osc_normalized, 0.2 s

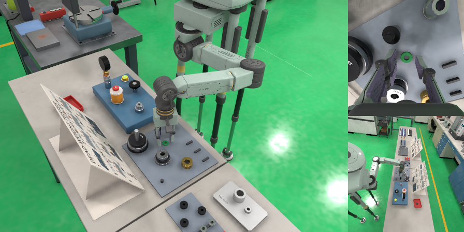R 617 212 30, 0 0 -100, -80 60 0, 36. Base. Camera 1191 740 908, -55 -46 -70, -66 75 2

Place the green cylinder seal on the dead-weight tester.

[-0.007, 0.006, -0.026, 0.000, 0.000, 0.000, 0.40, 0.000, 0.000, 0.000]
